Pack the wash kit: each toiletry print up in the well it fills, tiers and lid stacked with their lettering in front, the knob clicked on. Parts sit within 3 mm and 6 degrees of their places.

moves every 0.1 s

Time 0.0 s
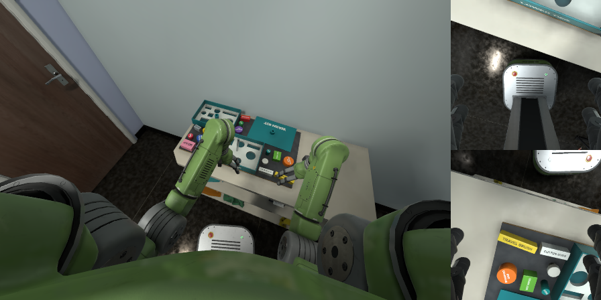C558 R577660308500600500400500506126t518426647i518574647m482574647r482426647e550625242 L495654321500600500600500494126t518574647i518426647m482426647r482574647e457614258

R499499499 L499499499
B503504495
L500500499 B510513482
R499500500 B520525464
B529535449
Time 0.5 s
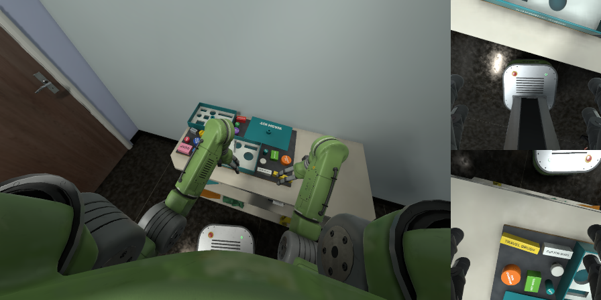C558 R576660309499600500400499506126t518426647i518574647m482574647r482426647e549625244 L493653322499600501600501494126t518574647i518426647m482426647r482574647e456614258

B536542439
B538545436
B536543438
B531537447
B523527460
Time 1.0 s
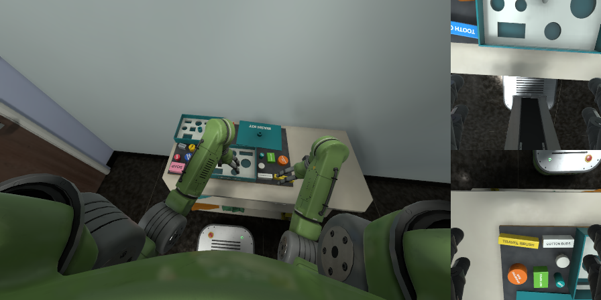C559 R578660308501600499400501506126t518426647i518574647m482574647r482426647e554625240 L496654321501600499600499494126t518574647i518426647m482426647r482574647e461614254

B512515477
hold
hold
hold
hold
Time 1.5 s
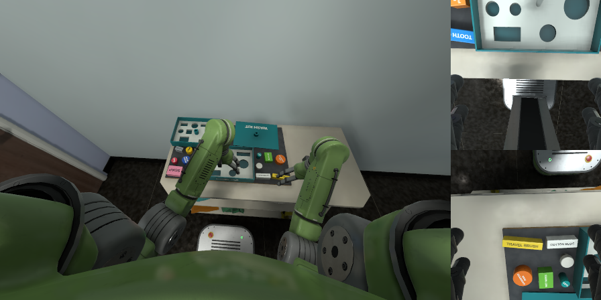C558 R577660308500600500400500506126t518426647i518574647m482574647r482426647e548625243 L494653322500600500600500494126t518574647i518426647m482426647r482574647e456614259

hold
hold
hold
hold
hold
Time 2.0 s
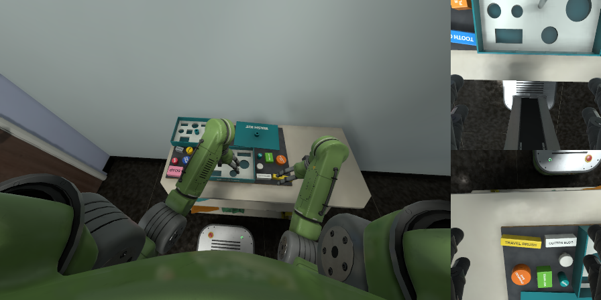C558 R577660308500600500400500506126t518426647i518574647m482574647r482426647e550625241 L495654321500600500600500494126t518574647i518426647m482426647r482574647e458614257

hold
R500499505t500503500i500498500m500498500r500502500 L500499504t500497500i500503500m500503500r500497500
R500500514t500508500i500492500m500492500r500508500e505497513 L499500512t500492500i500509500m500509500r500491500
R502500526t500512500i500488500m500488500r500512500e508494521 L494500520500497500500t500488500i500512500m500512500r500488500
R506500533t500511500i500489500m500489500r500511500 L487500523500494500500t500489500i500511500m500511500r500489500
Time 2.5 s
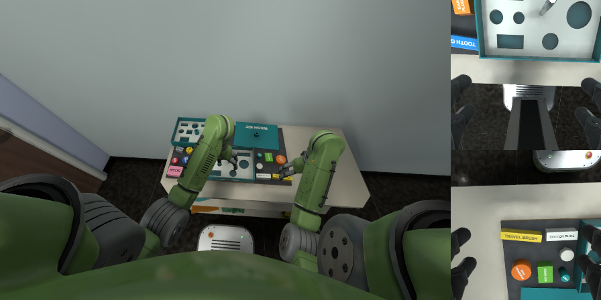C558 R578661316500600499400500506112t518436647i518564647m482564647r482436647e552625247 L493655327500600500600500496112t518564647i518436647m482436647r482564647e459614262

R515499529t500508500i500489500m500489500r500511500 L474500522500488500500t500492500i500511500m500511500r500489500
R525499518t500506500i500489500m500489500r500511500 L462500517500483500500t500494500i500511500m500511500r500489500
R537498499t500504500i500489500m500489500r500511500 L450499510501478500500t500495500i500511500m500511500r500489500
R546498484t500505500i500489500m500489500r500511500 L443499504501475500500t500495500i500511500m500511500r500489500
R546498477t500507500i500490500m500490500r500510500 L441499501501474501500t500493500i500510500m500510500r500490500
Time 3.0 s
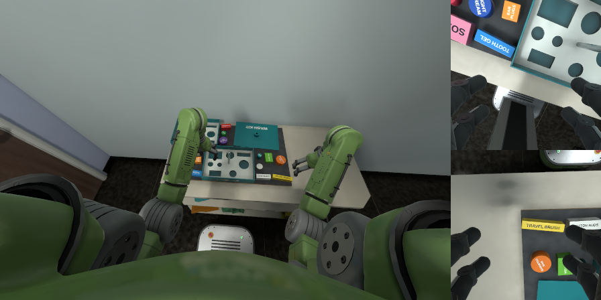C558 R595661318499600500400499506087t518445647i518548647m482548647r482452647e558623256 L470655334501600500595499532086t518554647i518452647m482452647r482548647e455615262

R542498478t500508500i500496500m500496500r500504500 L441499502500475501500t500492500i500504500m500504500r500496500
R531499484t500509500i500496500m500496500r500504500 L441500504500475501500t500491500i500504500m500504500r500496500
R519500490t500499500i500499500m500499500r500501500 L441501505500474501500t500501500i500504500m500504500r500496500
R509500495t500504500i500487499m500487499r500513499 L440500504500473501500t500493500i500518498m500518498r500482498
Rt500499500i500499500m500499500r500501500 L440500503500474501500t500499500i500501500m500501500r500499500
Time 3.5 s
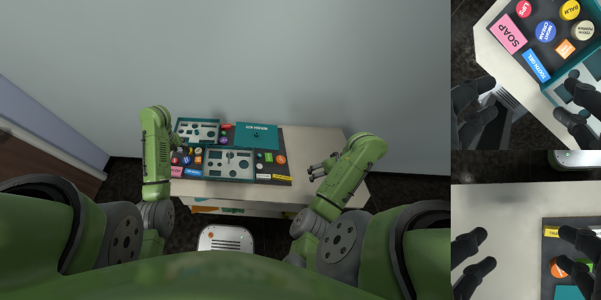C558 R607661313499600500400499506070t518453647i518539647m482539647r482461647e561622256 L439655336501600500570499572065t518546647i518464646m482464646r482536646e449615262

R499499498t500505500 L446500502500477501500t500496500i500497500m500497500r500503500
Ri500505500m500505500r500495500 L455500501500481501500t500499500
L468499501500486501500
L480499501500491501500
L491499500
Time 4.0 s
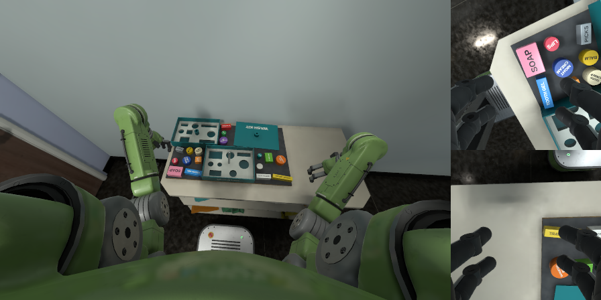C558 R607661313500600500400500506070t518456647i518543647m482543647r482457647e562623256 L421655337501600500548500588070t518543647i518458647m482458647r482542647e444615267

hold
hold
hold
hold
R499499499
R499499498 L499499498
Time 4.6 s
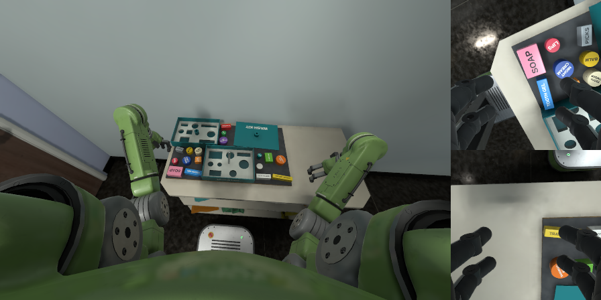C558 R607661313500600500400500506070t518456647i518543647m482543647r482457647e561623256 L421655337500600500548500588070t518543647i518458647m482458647r482542647e444615267

hold
hold
R500499499
hold
R498501501500498500500t500505500i500495500m500495500r500505500 L501502499501499500500i500501500m500501500r500499500
R494504504501494500500t500510500i500489500m500489500r500511500e497500499 L502507499501497500500t500494499i500509499m500509499r500491499
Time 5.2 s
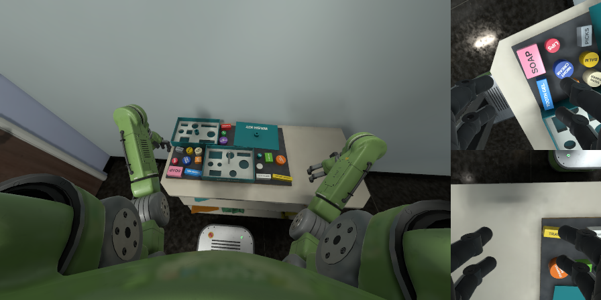C558 R607661313500600500400500504066t518459647i518541647m482541647r482459647e561623256 L421656337500600501547500588069t518543647i518458647m482458647r482542647e444616267

R487509509503487500500t500512500i500488500m500488500r500512500e494502497 L503516499502495500500t500498500i500502500m500502500r500498500e502509495
R478515516505478499500t500512500i500488500m500488500r500512500 L505526500504493499500t500495499i500507499m500507499r500493499
R470520522506471498500t500504499i500496499m500496499r500504499 L507538500505489499500t500500501i500497500m500498500r500502500
R465524526507466497500t500512497i500483496m500483496r500517496 L509547501507486498500t500499500i500498500m500498500
R463526527507463497500t500504500i500496500m500496500r500504500 L510552501507485498500t500501500
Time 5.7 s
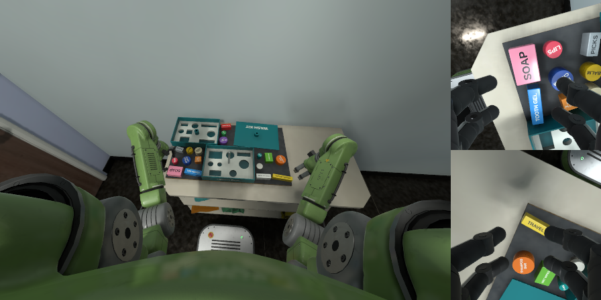C558 R593671324501600509409504458033t518475646i518524645m482524645r482476645e557627253 L425674338501600508530492595062t518539647i518461646m482461646r482538646e446626262

R460527524508461496500t500508498i500490498m500490498r500510498 L510552501507486498500
R457527517508461495500t500515496i500481494m500481494r500519494 L509547500507487498500
R454527509508462493500t500498501i500503501m500503501r500497501 L507539499506490498500
R453526503508463493500t500494502 L504527499504493498500
R452527500508463492500 L502516500502496499500
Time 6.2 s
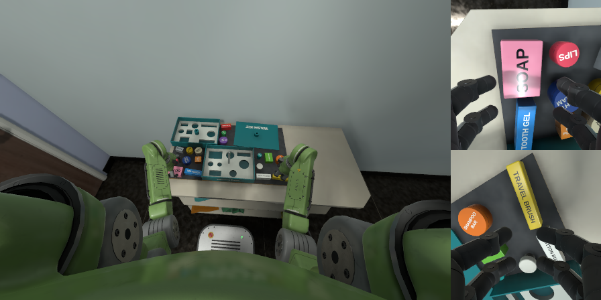C558 R570685331501598522458520412029t518477646i518522646m482522646r482478646e551633245 L428694339502599517512483598063t518540646i518461646m482461646r482539646e449636254

R456526499507467492500 L501508499501498500500
R463524498506472493500 L501503499
R474519498504480495500
R485513499503488497500
R494506499502495499500
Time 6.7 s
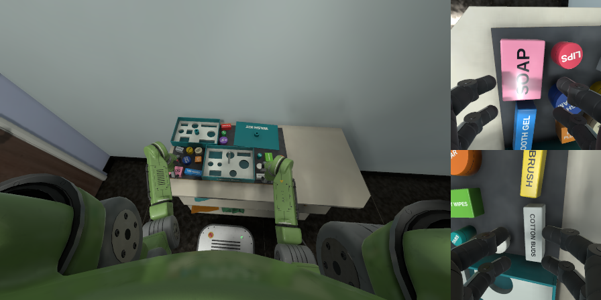C558 R555695331501596530496530405034t518475647i518525646m482525646r482475646e549636236 L429696339502598517511483598063t518540646i518461646m482461646r482539646e449637254

R498502499501498500500
hold
hold
R500503499
R500507499
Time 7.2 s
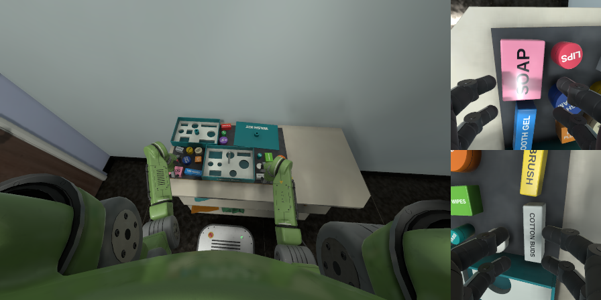C558 R555697331501595530497530405034t518475647i518525646m482525646r482475646e549636235 L429695339502598517511483598063t518540646i518461646m482461646r482539646e449637254

R500513499
R501517499
R500518499
R500516499t500503500i500498500m500498500r500502500
R500510499t500505500i500495500m500495500r500505500
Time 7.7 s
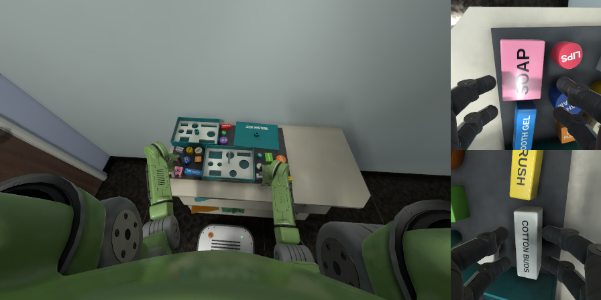C558 R555705331501595530497530405032t518476647i518524646m482524646r482476646e549638236 L429695339502598517511483598063t518540646i518461646m482461646r482539646e449637254

R500506498t500505500
Rt500505500i500495500m500495500r500505500
Rt500505500i500495500m500495500r500505500
Rt500501500i500499500m500499500r500501500
Rt500504498i500494498m500494498r500506498
Rt500508497i500488496m500488496r500511496
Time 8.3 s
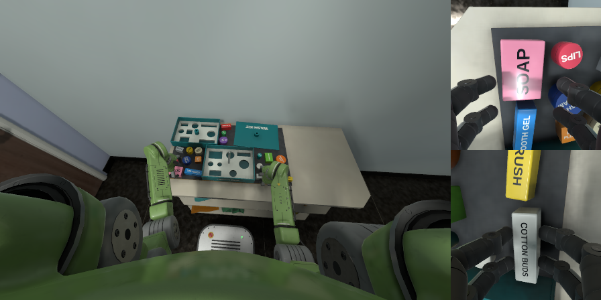C558 R555706331501595530497530405024t518480647i518520647m482520647r482480647e549638236 L429695339502598517511483598063t518540646i518461646m482461646r482539646e449637254

Rt500511496i500484494m500485494r500515494
Rr500514495
hold
R500496500
R500491499
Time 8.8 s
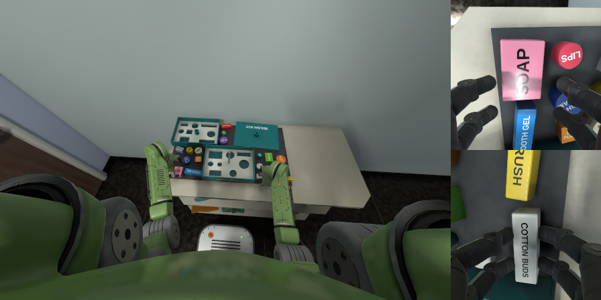C558 R555706331501595530497530405022t518482646i518519646m482519646r482481646e549638236 L429695339502598517511483598063t518540646i518461646m482461646r482539646e449637254

R500483499
R500476499
R500469500
R499465501
R494469507
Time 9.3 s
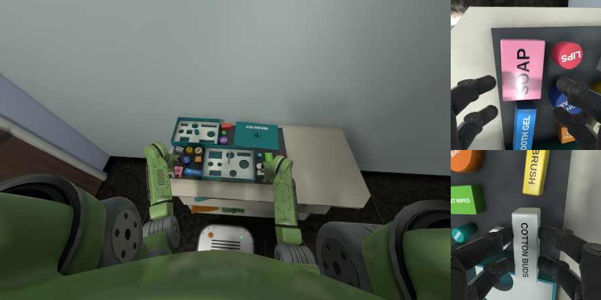C558 R555692332501595530497530405022t518482646i518519646m482519646r482481646e549636236 L429695339502598517511483598063t518540646i518461646m482461646r482539646e449637254

R488476516501501500500
R481485527
R475492535502501500500
R470498542
R467501545503501500500
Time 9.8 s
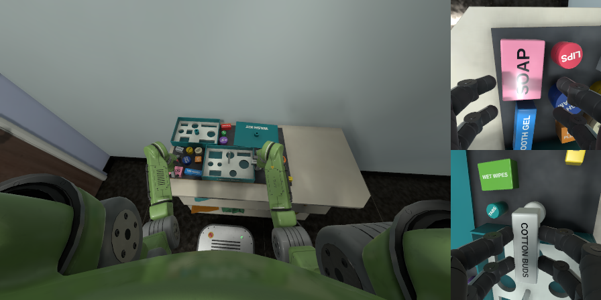C558 R544686347502595532495532405022t518482646i518519646m482519646r482481646e549635250 L429695339502598517511483598063t518540646i518461646m482461646r482539646e449637254

R467502544
R470503540503500501500
R476506532503500501500
R483510523
R490514513
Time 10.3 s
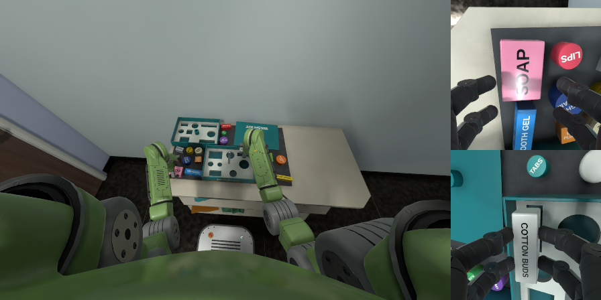C558 R530689366502594535495535407022t518482646i518519646m482519646r482481646e544633268 L429696338502598517511483598063t518540646i518461646m482461646r482539646e449637253

R496517505
R499518500501500500500
R500515499
R501511498
R501506499
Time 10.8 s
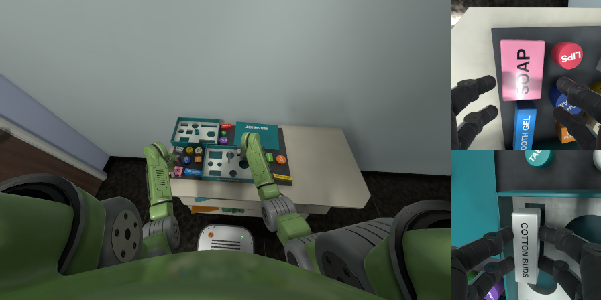C558 R528697368502593536495536407022t518482646i518519646m482519646r482481646e543634270 L429695338502598517511483598063t518540646i518461646m482461646r482539646e449637253

hold
hold
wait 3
R501500499
hold
R501499499
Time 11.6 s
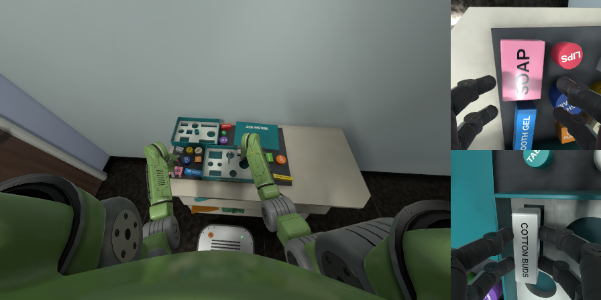C558 R529698368502593536495536407022t518482646i518519646m482519646r482481646e544634269 L429695338502598517511483598063t518540646i518461646m482461646r482539646e449637253

hold
hold
R500501499
R500502499
R500505500499500500500
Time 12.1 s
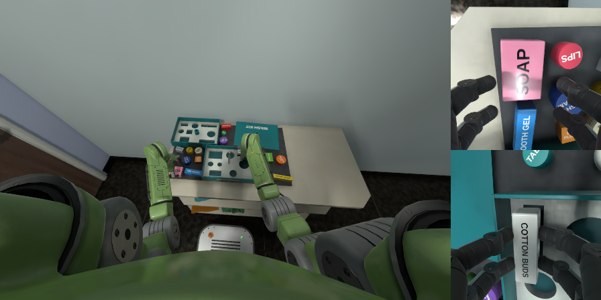C558 R529698368502593536495536407022t518482646i518519646m482519646r482481646e544635270 L429695338502598517511483598063t518540646i518461646m482461646r482539646e449637253

R500506500498500499500
R500507500
R500507499
R500506498
R500505498
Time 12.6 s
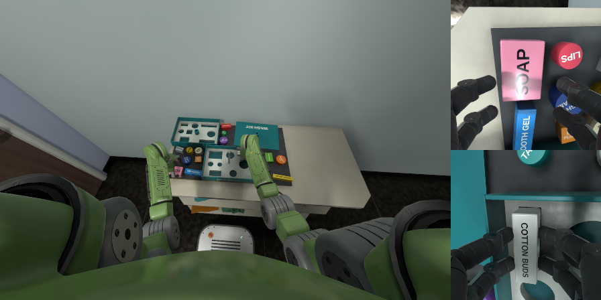C558 R529702368503594534495535406022t518482646i518519646m482519646r482481646e543634271 L429695338502598517511483598063t518540646i518461646m482461646r482539646e449637253

R501503498
R501502499
hold
Rr500512496
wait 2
R500499498t500505499i500492498m500493498r500506499 L500503499
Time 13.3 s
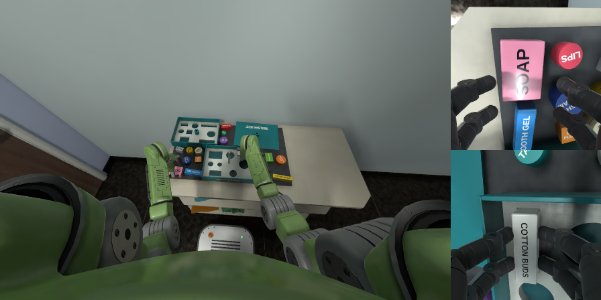C558 R529703368503594535495535406022t518481646i518519646m482519646r482481646e543635271 L429695338502598517511483598063t518540646i518461646m482461646r482539646e449637253

Rt500501500i500499500m500499500r500501500 L500508499501500500500
R500499498t500499500i500501500m500501500r500499500 L500513500
R500498498t500499500i500502500m500502500r500499500 L501517500
R500496498t500498500r500499500 L500517500
R501494498i500501500m500501500 L500516499t500497500i500503500m500503500r500497500
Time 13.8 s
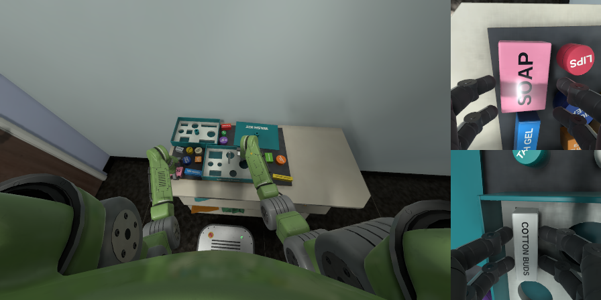C558 R529703367503594534495535406026t518479647i518521647m482521646r482479646e543635271 L429703339502598518511482598063t518540646i518461646m482461646r482539646e449638253

R502489497 L500510499t500495500i500505500m500505500r500495500
R504483495499502501500 L501506499t500495500
R512479492498505502500i500501500m500501500r500499500 L501501499t500495500i500505500m500505500r500495500
R521477489497508503500t500499500 Lt500499500i500505500m500501500r500500501
R532478484496512505500m500501500r500499500 Lt500497500m500505500r500495500
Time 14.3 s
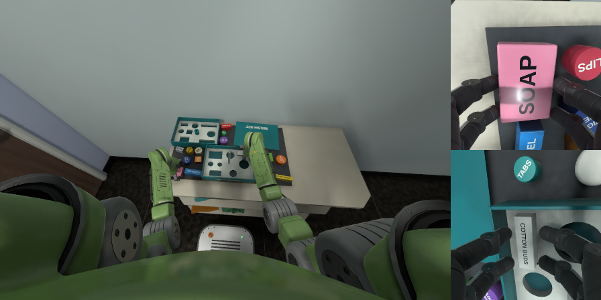C558 R533694364503595532488532406028t518478647i518522647m482522646r482479646e545634268 L429706339502598518511482598055t518536647i518465646m482464646r482536646e449639253

R541479481495516506500r500499500 Lt500492498i500511498m500511498r500488498
R547480479494519506500 Lt500488497i500515497m500516497r500483496
R550481478493521505500 Lt500489498
R550481477493521505500 Li500515497r500485497
R550481477493521505500 L500499499
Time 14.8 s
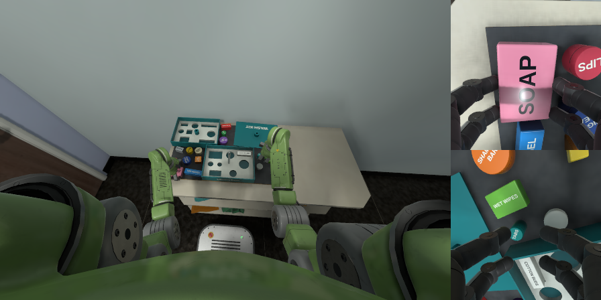C558 R557684354501598522455520413029t518477647i518522647m482522646r482478646e551633263 L429706339502598518511482598052t518534646i518466646m482466646r482534646e449639253

R550481477493521504500 L500496499
R550481477492522503500 L500491499
R550482476492522503500 L501483500
R550482477493521503500 L503477499500501500500
R549483478493520502500 L510471499500502500500
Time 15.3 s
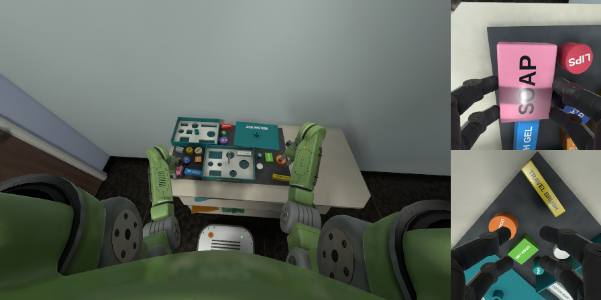C558 R582674342500600510424506435029t518477647i518522647m482522646r482478646e558629264 L429700339502598518511482598052t518534646i518466646m482466646r482534646e449638253

R546484479493519501500 L519469500500502500500
R539488482494517500500 L530470502500503500500
R530492486495513500500 L539474503500504499500
R519496491497508500500 L546476503501505499500
R509500494498504500500 L550477503501506499500
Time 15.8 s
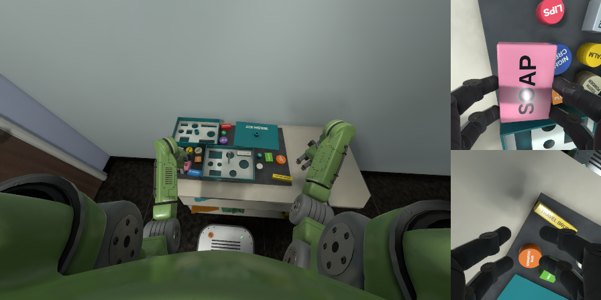C558 R600669334499600501410500457029t518477647i518522647m482522646r482478646e564624267 L446686340503598519517481597052t518534646i518466646m482466646r482534646e450635252

R503501497 L551477503501506499500
L551477502500505499500
L550477502500505499500
L550477503501506499500
L550477503501506499500
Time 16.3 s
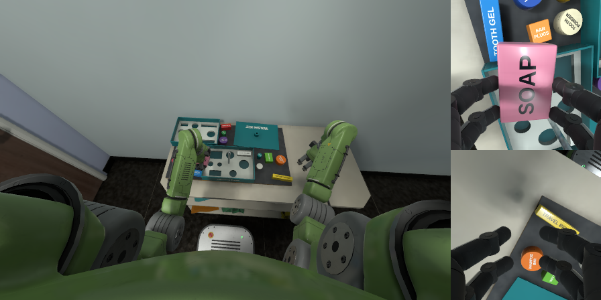C558 R601670333500600500409500458029t518477647i518522647m482522646r482478646e564624267 L473674342506598519527480594052t518534646i518466646m482466646r482534646e453633257

L551477503501506499500
L551479503501506499500
L552481503501505499500
L552486503500505499500
L552490503501506499500
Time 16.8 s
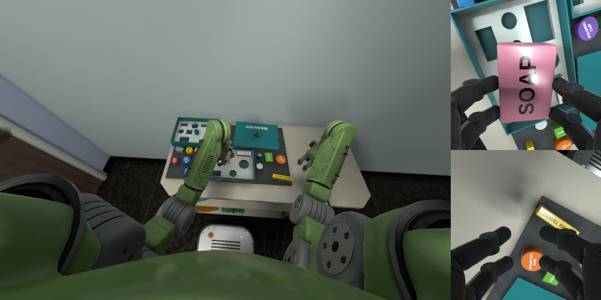C558 R601670333500600500409500458029t518477647i518522647m482522646r482478646e564624267 L500664344508598520536479591052t518534646i518466646m482466646r482534646e461629267

L553495503501506499500
L554497503501506499500
L555499503501506499500
L555499503502506499500
L554499503502506499500
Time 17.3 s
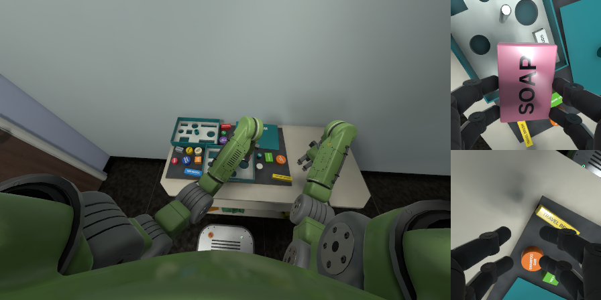C558 R601670333500600500409500458029t518477647i518522647m482522646r482478646e564624267 L529663346510597520545477586052t518534646i518466646m482466646r482534646e476625277

L553498503501506498500
L554498504501506498500
L553499504502506499500
L547499503502506499500
L538499502502505499500
